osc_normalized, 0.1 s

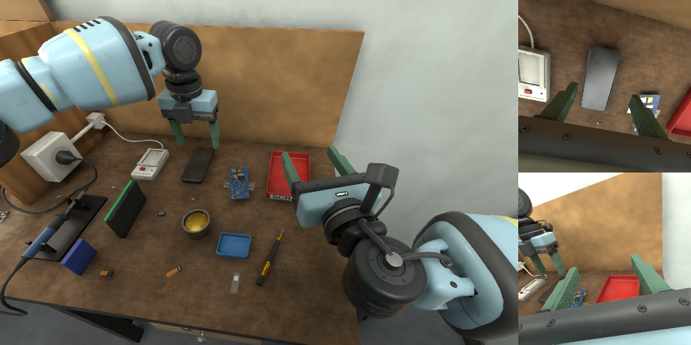R 543 -36 149, 94 34 -1, 34 -94 0, 76. L 650 216 78, 0 -1 -100, 1 -100 1, 76. Base. Head 8 45. Camera 236 11 410, 70 10 -71, 14 -99 0

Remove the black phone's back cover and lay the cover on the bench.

[0.000, 0.000, 0.000, 0.000, 0.000, 0.000, -0.38, -0.039, 0.008, -0.031, 0.000, 0.000, 0.000, -0.38, 0.000, 0.000, 0.000, 0.000, 0.000]
